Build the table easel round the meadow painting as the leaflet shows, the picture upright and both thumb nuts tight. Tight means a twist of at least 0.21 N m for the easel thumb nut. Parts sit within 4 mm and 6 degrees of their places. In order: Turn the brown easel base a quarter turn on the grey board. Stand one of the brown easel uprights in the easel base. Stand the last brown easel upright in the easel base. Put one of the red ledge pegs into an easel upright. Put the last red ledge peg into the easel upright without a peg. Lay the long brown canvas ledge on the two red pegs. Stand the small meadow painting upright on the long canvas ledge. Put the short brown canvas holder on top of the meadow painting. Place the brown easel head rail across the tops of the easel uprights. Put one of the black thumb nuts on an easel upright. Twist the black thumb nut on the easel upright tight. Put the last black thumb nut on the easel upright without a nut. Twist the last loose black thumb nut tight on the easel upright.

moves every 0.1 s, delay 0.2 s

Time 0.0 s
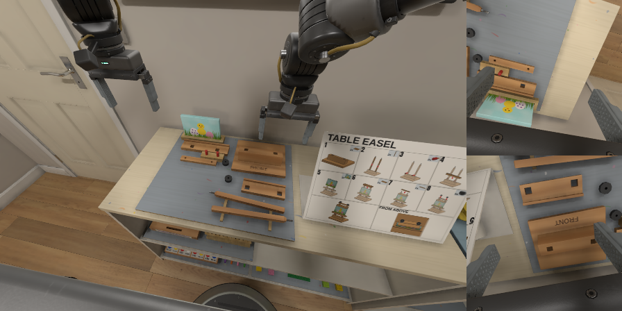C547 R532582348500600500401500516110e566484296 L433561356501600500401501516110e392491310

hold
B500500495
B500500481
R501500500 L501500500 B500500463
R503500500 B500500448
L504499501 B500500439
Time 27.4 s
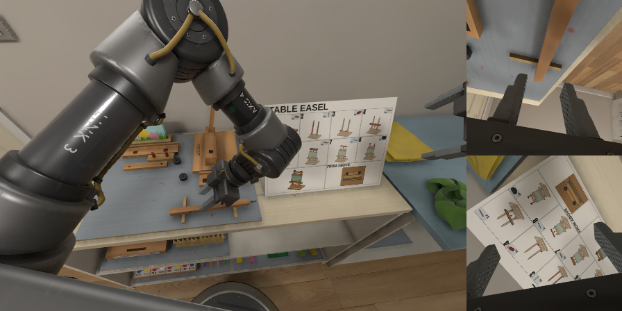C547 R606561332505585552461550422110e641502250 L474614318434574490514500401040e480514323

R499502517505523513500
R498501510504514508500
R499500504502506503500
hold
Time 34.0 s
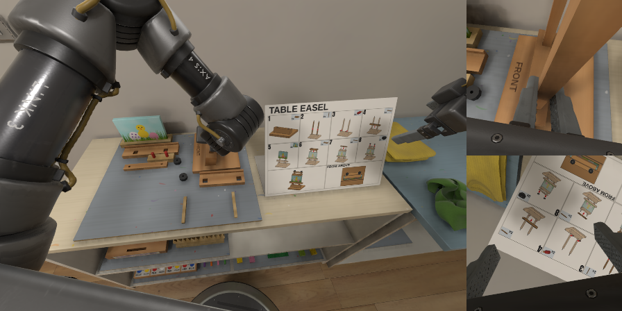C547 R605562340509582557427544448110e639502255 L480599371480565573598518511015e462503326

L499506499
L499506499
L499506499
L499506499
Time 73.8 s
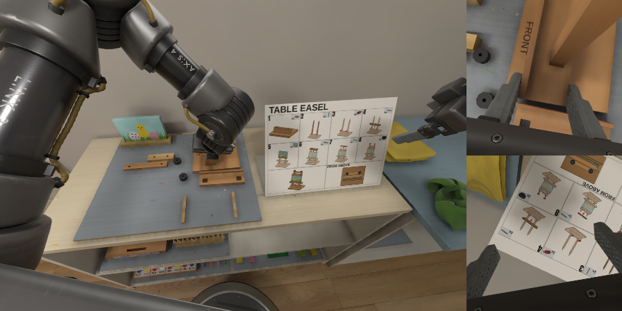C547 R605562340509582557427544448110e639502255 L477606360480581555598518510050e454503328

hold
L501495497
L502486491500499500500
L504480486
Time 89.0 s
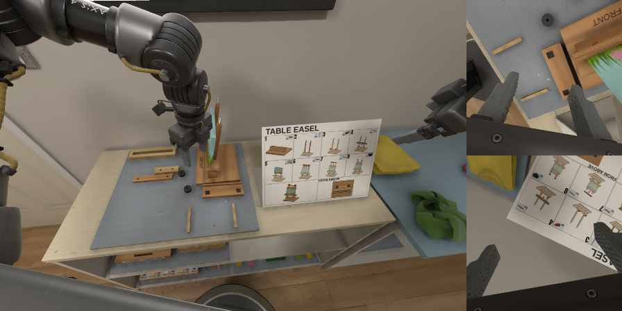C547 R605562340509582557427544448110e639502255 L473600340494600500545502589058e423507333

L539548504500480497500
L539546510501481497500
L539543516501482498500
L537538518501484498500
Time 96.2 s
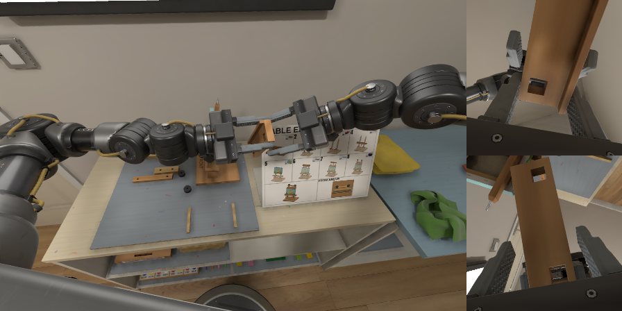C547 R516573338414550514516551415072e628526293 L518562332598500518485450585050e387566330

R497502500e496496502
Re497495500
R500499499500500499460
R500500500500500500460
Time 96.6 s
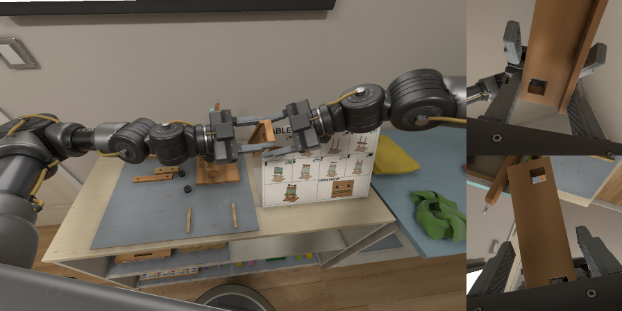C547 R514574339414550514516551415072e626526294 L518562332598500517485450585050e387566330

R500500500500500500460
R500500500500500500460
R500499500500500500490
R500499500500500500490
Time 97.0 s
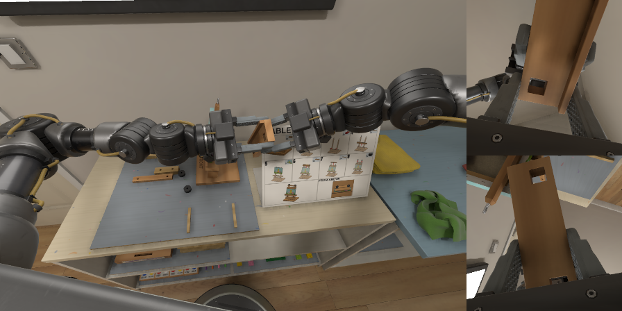C547 R514574338414550514516550415050e626525294 L518562332598500517485450585050e387566330

R500500500500500500490
R500500500
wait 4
L500500499500500500515
hold
hold
hold
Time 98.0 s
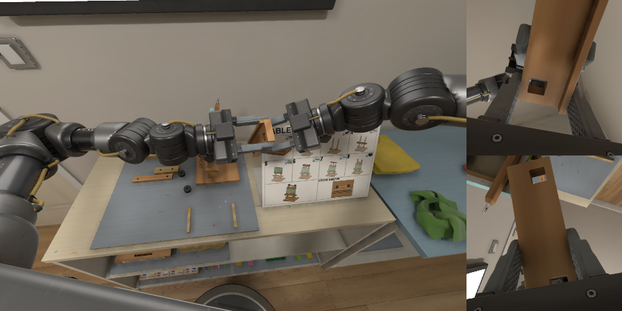C547 R514574338414550513516550415050e626525294 L518562332598500518485450585053e387566330

hold
hold
L493500499
L482500497
L471499495
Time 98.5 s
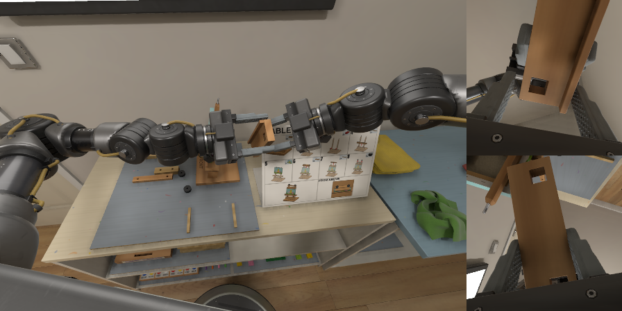C547 R514574339414550514516550415050e626525294 L518562332598500517485450585065e386566330

L463499495
R496496503503499497500 L458499498
R491491511509497493500 L454498505
R485485520514495488500 L452497514
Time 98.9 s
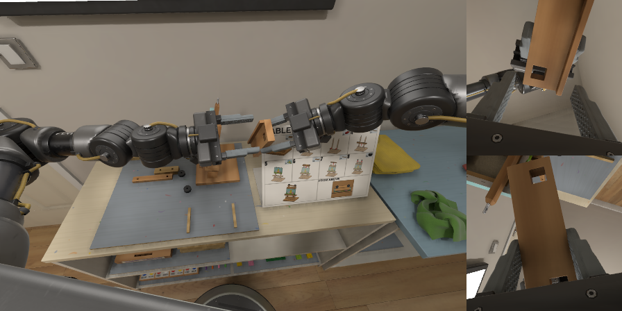C547 R514574339415550514516551415050e625525295 L506562331598500518485450585065e372564320

R480480527518494485500 L452497522e463485461
R477478531520492483500 L454496529
R477478533520491481500 L458495533
R477480534520491481500 L461495535
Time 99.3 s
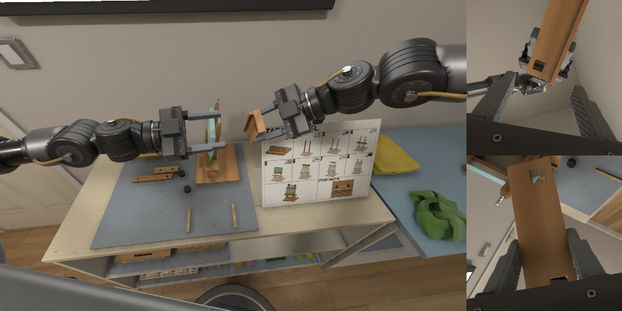C547 R507566349425563520536564432050e611511300 L485560339598500518485450585065e357559304

R477482535520491481500 L462495537
R477487534520491481500 L463494537
R478490532519490480500e440473500 L463494537
R480495530518489479500e440478499 L464494536
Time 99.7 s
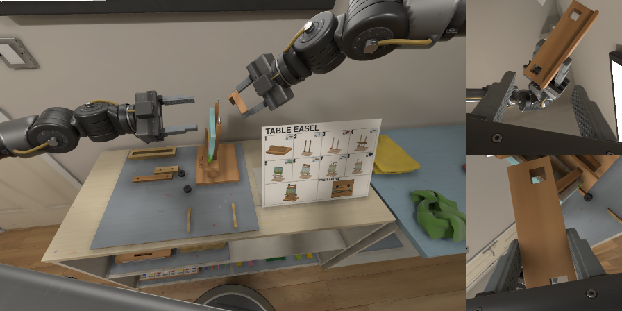C547 R498559361438573528558567454050e588497303 L470559352598500517485450585065e352557297

R482500528518489479500e441485498 L466495533
R484507526517489479500e445492498 L471496527
R486514523517489479500e447497498 L476497521
R489520519516489479500e453503501 L483497513
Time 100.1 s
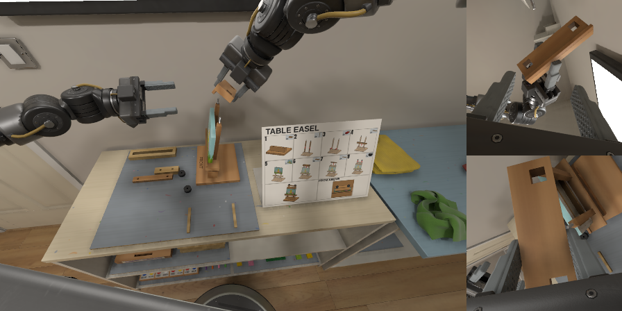C547 R490558373455581539581555480050e565491302 L456557366599500517485450585065e352556297

R491526515515490480500e462511505 L492499506
R494529510512491482500e472516508 L499499501
R497529505510493485500e480517509
R500522502507495489500e488513506
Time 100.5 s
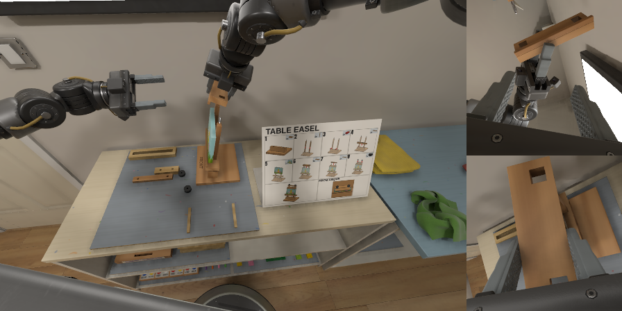C547 R485568381474582552596527505050e548494304 L450556370598500517485450585065e352555297

R500511500
hold
hold
hold
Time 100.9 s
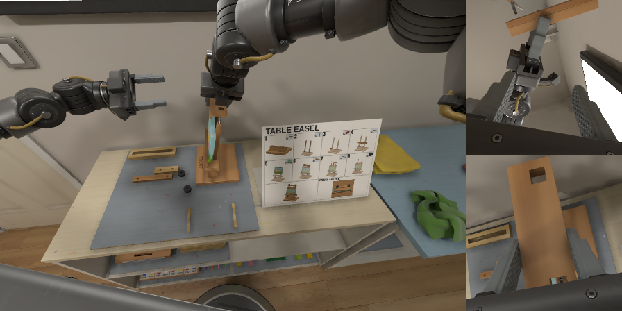C547 R485574382480581556598517511050e545498305 L450556370598500517485450585065e352555297

hold
hold
hold
L501500499
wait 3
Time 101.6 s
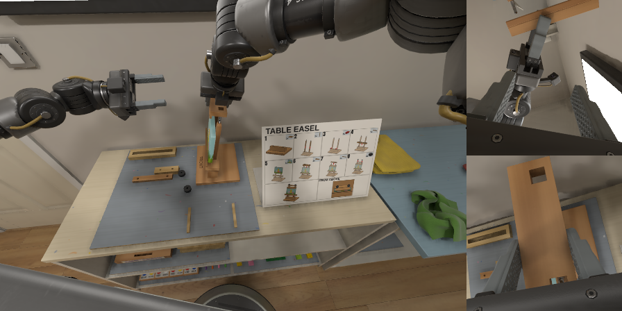C547 R485574382479581555598518511050e545498305 L450556370598500518485450585065e352555297

R500501500
R500503499
R500505499e502505504
R499506499e503507506
R500506499e503507506
R499506499e502505504
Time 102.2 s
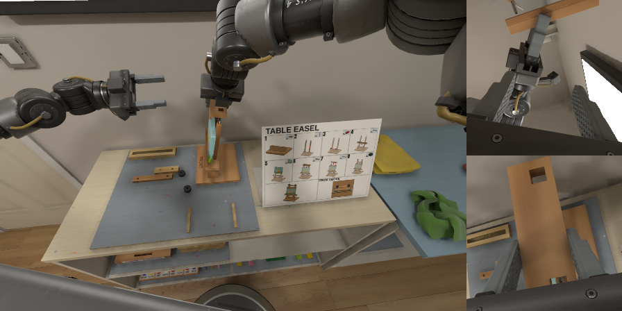C547 R485576382480581555598518511050e546499307 L450556370598500518485450585065e352555297

R500506499
R499505499
R499505500
R499505500
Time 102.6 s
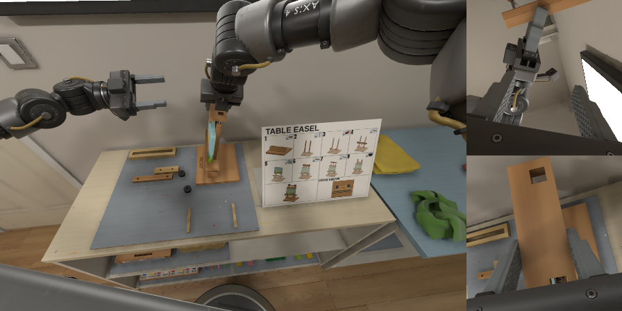C547 R484578381479581555598518511050e546501308 L450556370598500518485450585065e352555297

R499505500
R499506499
R499506499
R500506499
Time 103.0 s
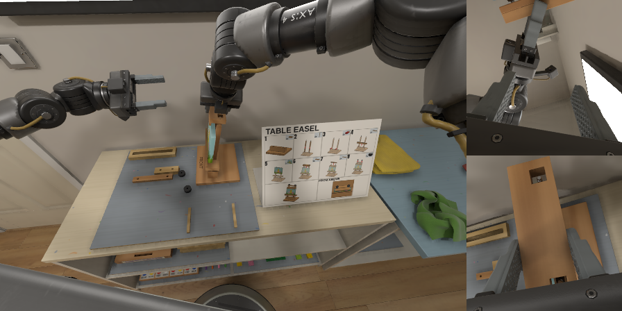C547 R484581381479581555598518511050e545503309 L450556370598500518485450585065e352555297

R500505500
R499505500
R499505500
R499506499
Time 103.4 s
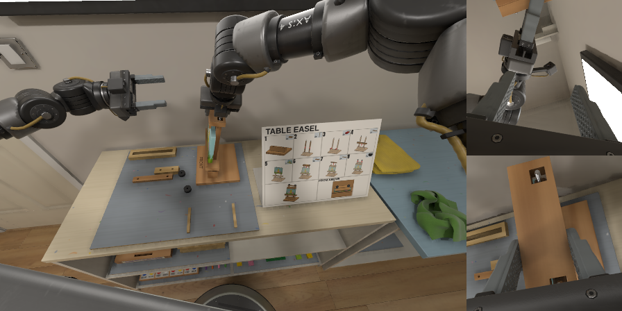C547 R483583381479581555598518511050e545504310 L450556370598500518485450585065e352555297

R499506499
R499506499
R499505500
R499505500e502507504
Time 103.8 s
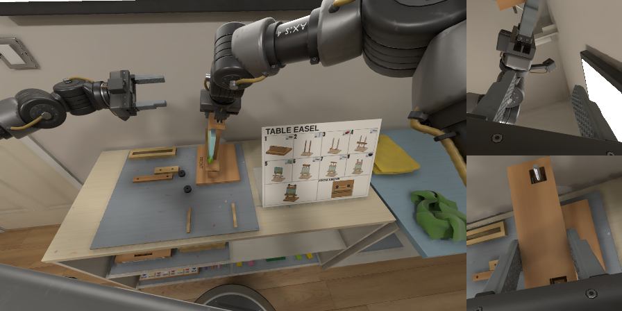C547 R483586381479581555598518511050e545506310 L450556370598500518485450585065e352555297

R499505500e503508505
R500506500e502507504
R499506499e501506503
R499505499e501506503
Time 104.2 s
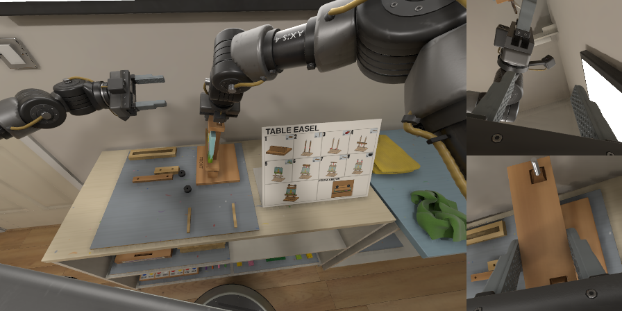C547 R482588381479581555598518511050e545509312 L450556370598500518485450585065e352555297

R499505499e501506503
R499505500e501506503
R499506500
R499505500
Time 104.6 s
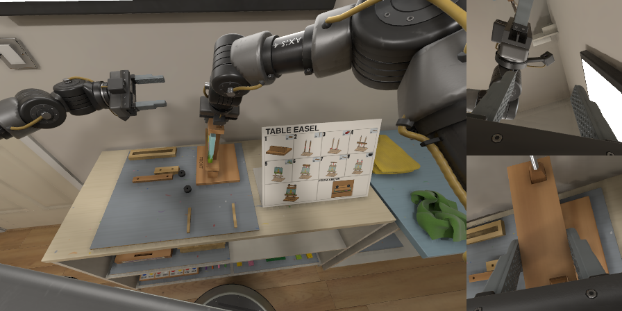C547 R482591381480581555598518511050e546511313 L450556370598500518485450585065e352555297

R500503499501500500500
hold
L500500500
hold
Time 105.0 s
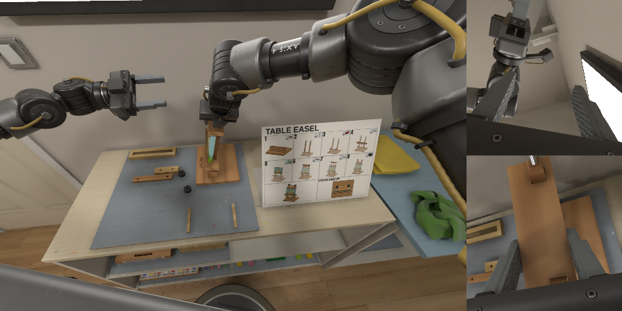C547 R482592381479580556598518511050e545512314 L450556370598500518485450585065e352555297

R500501500500500500515
R500500500
hold
hold
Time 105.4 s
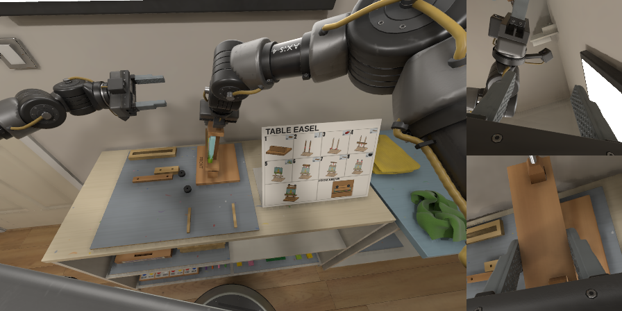C547 R482592381479580556598518511056e545512314 L450556370598500518485450585065e352555297

L500500500500500500477
R502491494 L496510499497500505500
R506479485 L490523497493500513500
R511466479 L482537496490499521500
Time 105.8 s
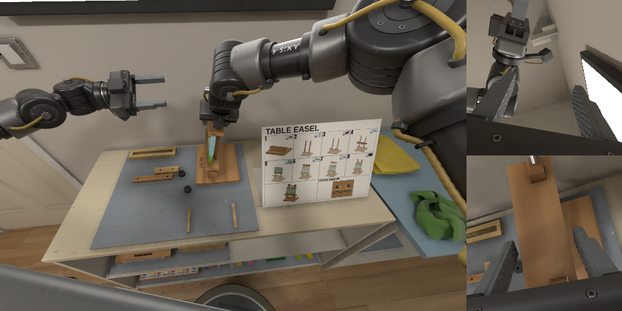C547 R482592381479580556598518511065e546511313 L450557370598501517485450585055e352555296

R516458477 L475547494488498526500
R525456478 L470553494486497529500
R536458479 L467556494486497530500
R547464481 L466557493486496530500e505486509
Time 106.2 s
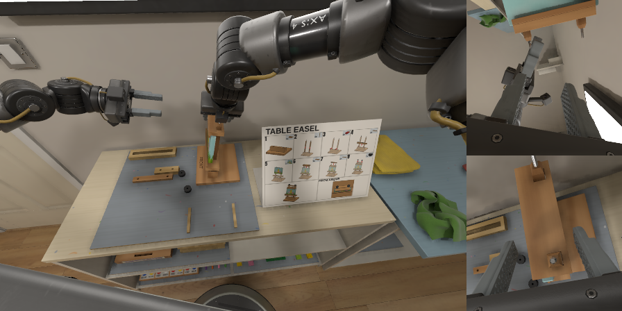C547 R488576372479580556598518511065e555499308 L440575369591537517498463593042e351550295

R555470483 L465557493487495530500e507486511
R559477484e557481477 L464557493488494531500
R561482485 L465557493488494531500
R562486487 L467556494489493531500
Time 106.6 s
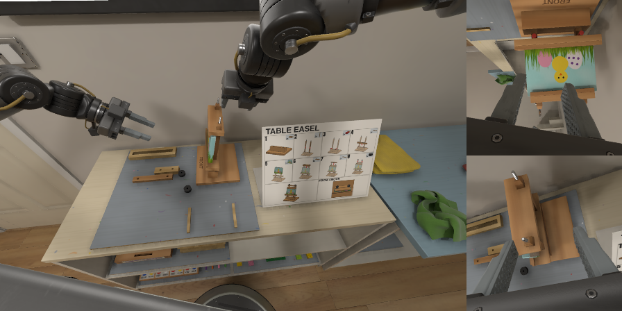C547 R509563364479580556598518511065e576489299 L426598366568573512503481598042e353545299

R563490488 L469557495490492531500
R564493489e557502472 L474554496491492531500
R564495489e554505470 L480549496493492530500
R564497489e553509469 L485541497495493526500e530499532
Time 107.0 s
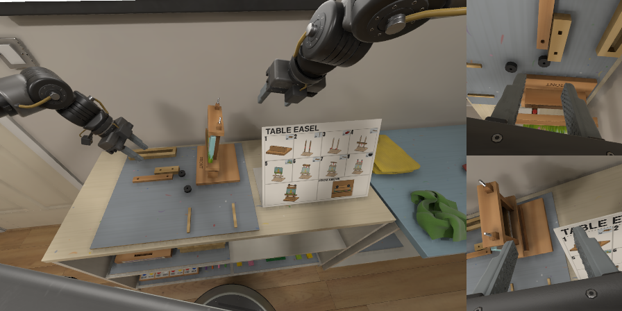C547 R531559360479580556598518511065e600488289 L414619364536593506499494600042e361545309

R564499490e551513469 L490532498496494521500e529495529
R563501490e548516468 L495520500498496514500e522495521
R563503490e545519467
R561505490e541521467
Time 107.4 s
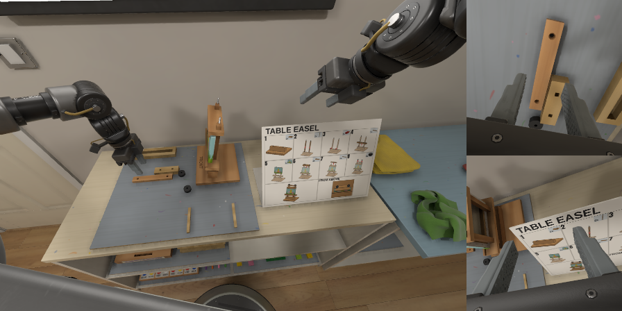C547 R556558355479580556598518511065e621493276 L409634362503600500490500600042e371544320

R558507489e536523469
R549508491e529521473
R539509493e522518479
R524507496e513511488
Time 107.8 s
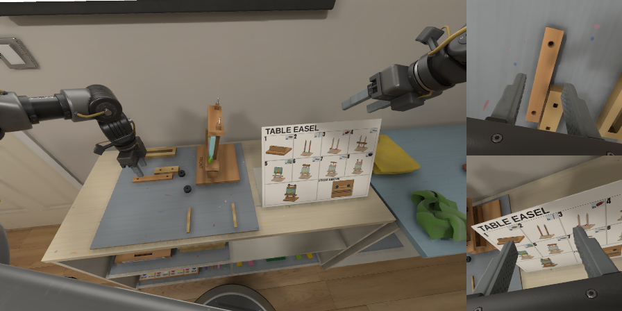C547 R581560351479580556598518511065e636502263 L408635363500600500489500599042e372544320

R510503498e505504495
hold
hold
hold
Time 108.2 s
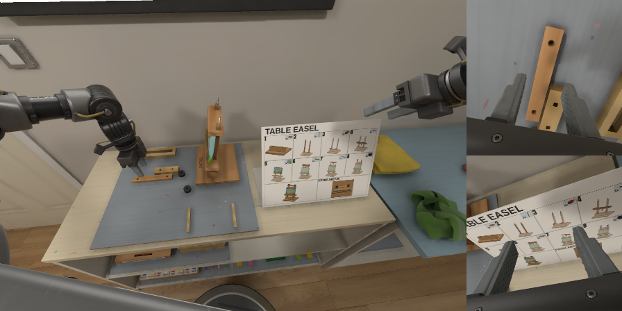C547 R590562350479580556598518511065e639505260 L408635363500600500489500599042e372544320

L501509500
L501518500499500500500
L500522500
L499520501
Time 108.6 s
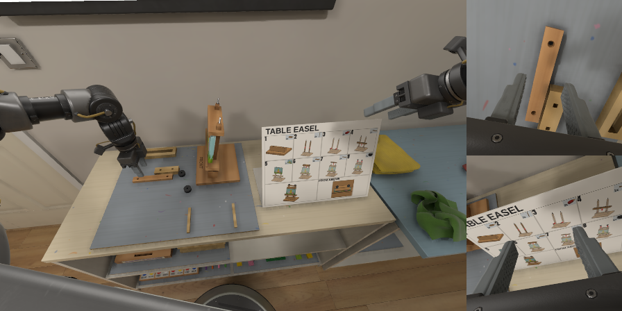C547 R589562350479580556598518511065e639505260 L408638363500600500489500599042e372546321

L499517501
L500516500
L501515499
L500515499
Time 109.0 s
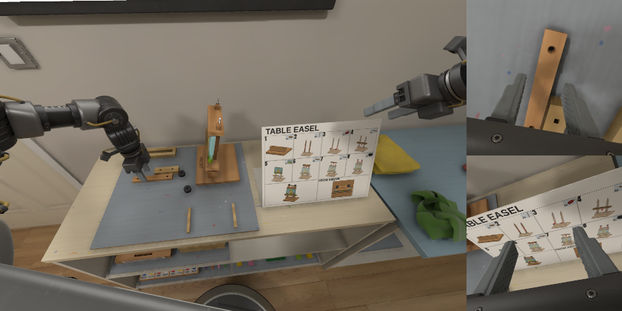C547 R589562350479580556598518511065e639505260 L408646363500600499489501599042e374550322

L500509500
hold
hold
L500499500500500501460
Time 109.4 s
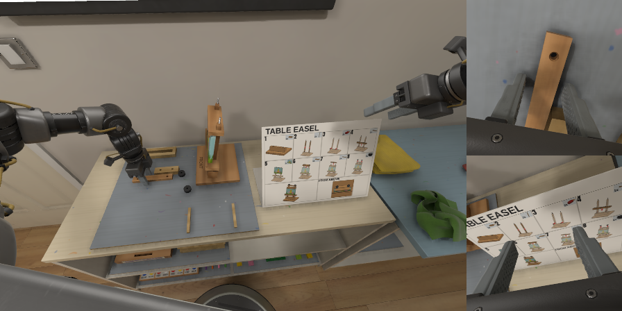C547 R589562350479580556598518511065e639505260 L409651363500600499489501599042e374552323

L500500500500500501460
L500500500500500500460
hold
hold
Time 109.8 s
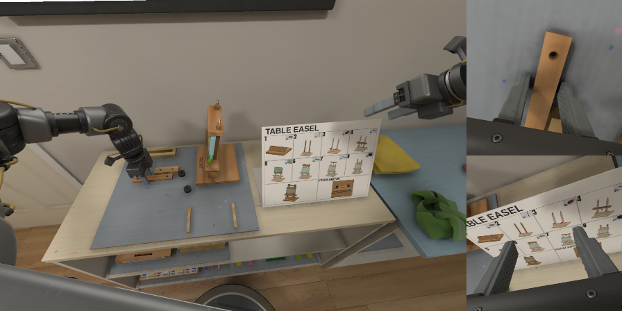C547 R589562350479580556598518511065e639505260 L408650363499600499489501599023e374552323

hold
hold
hold
L500487500
L501473500500498500500
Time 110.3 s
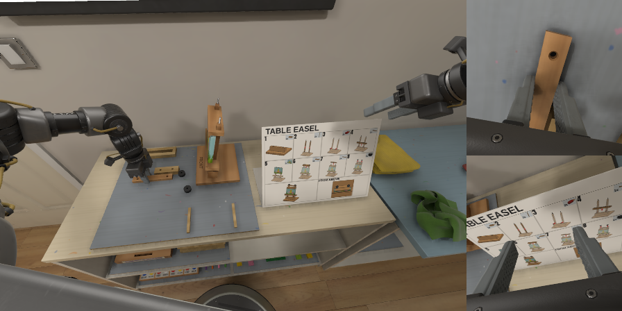C547 R589562350479580556598518511065e639505260 L408650363500600499489501599023e374552323

L504463500497490501500e503478502
L509460500494481502500e512472508
L519455502493474504500e525461515
L528451504494471506500e537454519
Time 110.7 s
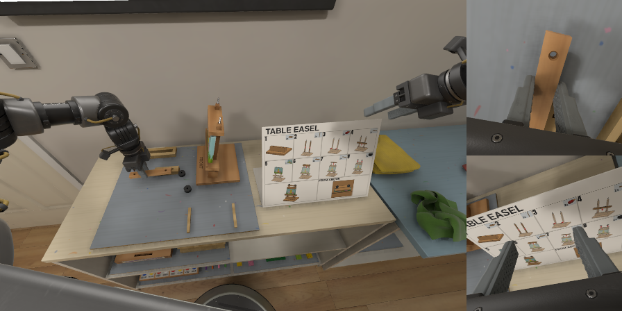C547 R590562350480580556598518511065e639505260 L410637363499600496476504597023e376544324

L536448506495470507500e545450519
L539449507497471508500e550452516
L541452508499473508500e550458512
L543454508501474508500e552460508
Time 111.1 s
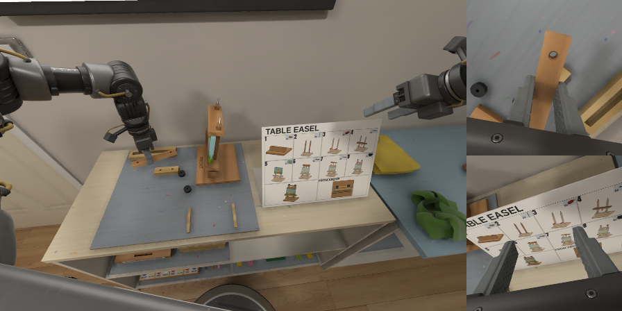C547 R589562350479580556598518511065e639505260 L423618365494599488439506579023e392526330

L545456508503474507500e554459503
L546457509504474507500e554464500
L547457510506474507500e555468497
L548459510507473506500e555473495
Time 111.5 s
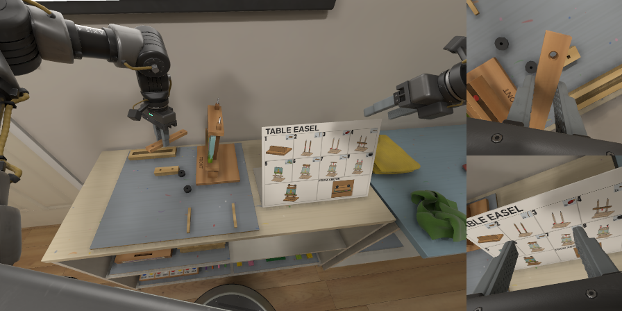C547 R589562350480580556598518511065e639505260 L441599368488598487414496552023e413509332

L549461511509472506500e556476492
L549463511510472505500e555483491
L549466511510473503500e554486489
L549469511510476502500e555490487
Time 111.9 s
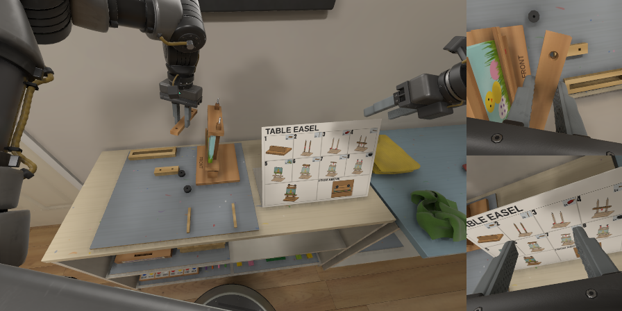C547 R589562350480580556598518511065e639505260 L463581373483598494402483509023e436500329

L550474512507485501500e562499488
L549481511503494500500e565510489
L538497508
L523511505
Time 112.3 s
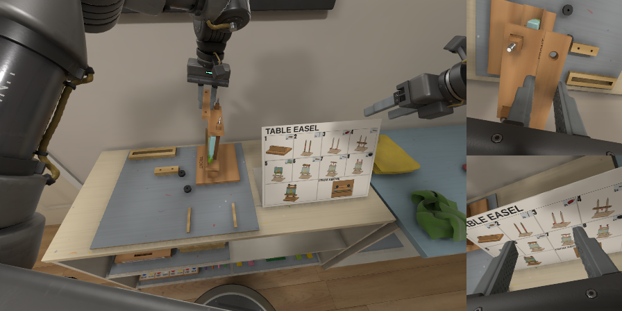C547 R589562350480580556598518511065e639505260 L481572378482598498402482489023e461499324

L508513503
hold
L499500500
hold
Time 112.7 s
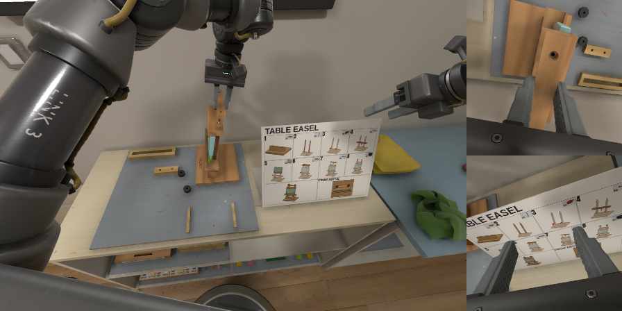C547 R589562350479580556598518511065e639505260 L487575379483598498402482490023e467503324

hold
hold
hold
L498500500
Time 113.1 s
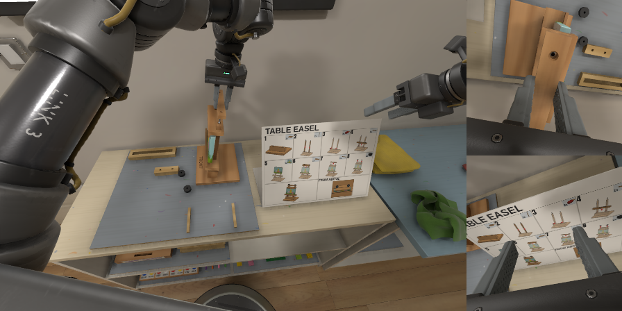C547 R589562350479580556598518511065e639505260 L487575379483598498402482490023e467503324

hold
hold
L500500500
hold
hold
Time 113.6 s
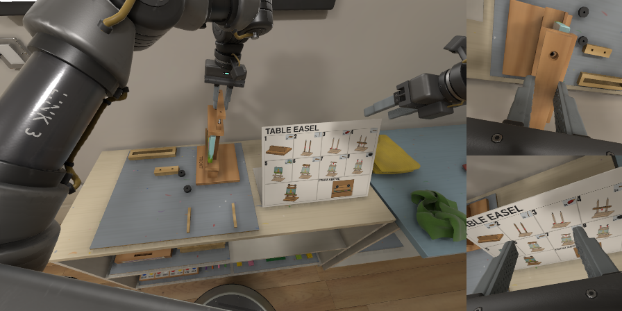C547 R589562350479580556598518511065e639505260 L487575379483598498402482490023e467503324

L499501501
L499503501
L499505502
L499505502
L499505501
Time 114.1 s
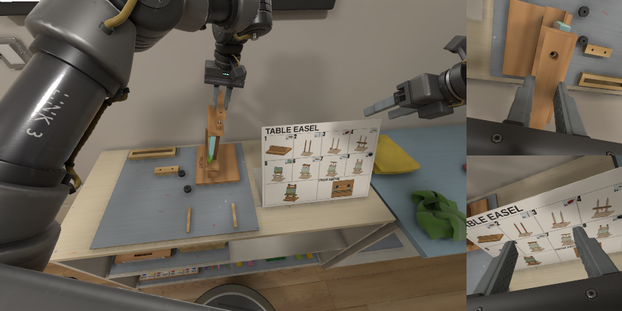C547 R589562350479580556598518511065e639505260 L487576380483598498402482490023e467504325

L499505500
L499506500
L499506500
L499506500499500500500
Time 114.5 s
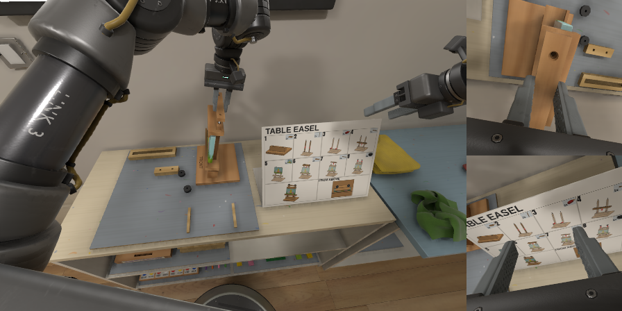C547 R589562350479580556598518511065e639505260 L486578380483598498402482490023e466505326

L499506500
L499506500
L498505499
L498505499
